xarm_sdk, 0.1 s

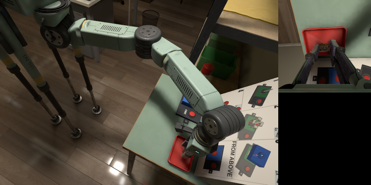R 876 -104 56, 0 -1 -100, 0 100 -1, 27. Base. Camera 757 -349 617, -23 55 -80, 87 49 8
arm.set_servo_cartesian([876.0, -103.9, 56.2, -179.7, -0.2, -179.9])
arm.set_gripper_position(191)
base.move(0.0, 0.0, 0.0)

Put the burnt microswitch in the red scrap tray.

arm.set_servo_cartesian([876.9, -105.0, 56.2, -179.7, -0.2, -179.9])
arm.set_gripper_position(2)
base.move(0.0, -0.1, 0.0)
